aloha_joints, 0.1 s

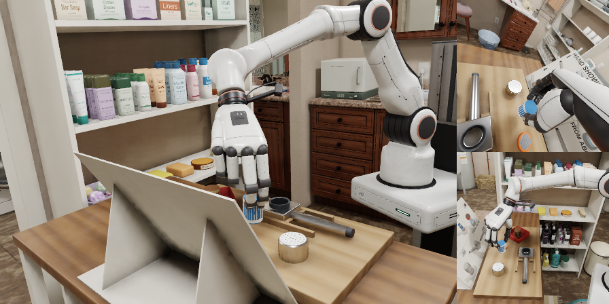R joints 0 25 84 17 76 -109, 657 123 136, 1 0 -100, 30 95 0, 34, tips 22 38 176, 34 94 178, 9 94 178, -14 59 80, -31 59 73. Torso joints 432. Base. Camera 982 779 446, -37 -88 -28, -91 40 -6
[0.001, 0.431, 1.470, 0.304, 1.327, -1.905, 0.25, 0.022, 0.038, 0.176, 0.034, 0.094, 0.178, 0.009, 0.094, 0.178, -0.014, 0.059, 0.080, -0.031, 0.059, 0.073, 0.432, 0.000, 0.000, 0.000]

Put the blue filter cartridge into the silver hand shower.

[0.048, 0.322, 1.607, 0.307, 1.339, -1.964, 0.14, 0.023, 0.049, 0.174, 0.033, 0.088, 0.177, 0.009, 0.089, 0.176, -0.014, 0.060, 0.080, -0.030, 0.059, 0.073, 0.432, 0.000, 0.000, 0.000]
